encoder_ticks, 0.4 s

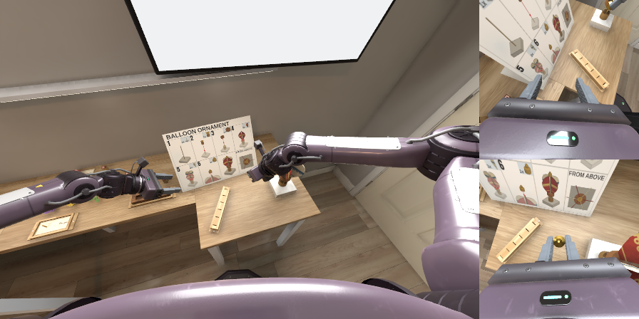R joints 89 43 -110 109 -43 -22 -66, 525 -83 172, 42 27 -86, 55 -84 0, 23. L joints 95 80 -126 110 -19 13 -116, 490 248 176, 41 -60 -69, -82 -57 0, 68. Torso joints 785. Base. Camera 133 -2 732, 65 -3 -76, -5 -100 0
3061,2537,801,3283,1555,1802,1300,23,3129,2953,618,3295,1829,2196,727,68,785,0,0,2048

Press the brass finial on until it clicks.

3187,2680,871,3359,1413,1933,1300,1,3130,2953,619,3295,1828,2196,727,68,785,0,0,2048
